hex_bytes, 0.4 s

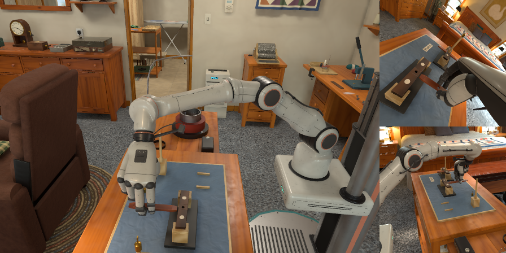R -111 586 597, 1 100 -2, -5 -2 -100, 13, tips 22 49 176, 33 84 178, 8 84 177, -14 61 80, -31 59 73. Camera 1508, 1 47 89, 100 -2 0

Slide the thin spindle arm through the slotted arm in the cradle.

8557FC804800800800FFE7F37FE806800800800800800800800800800800800800
